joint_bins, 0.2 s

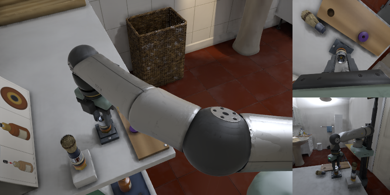R joints -82 71 -73 70 -114 -82 69, 460 488 72, 0 0 -100, -80 -60 0, 32. Torso joints 505. Camera -20 505 636, 65 -22 -73, -39 -92 -6

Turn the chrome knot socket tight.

128 130 125 127 131 125 173 3 128
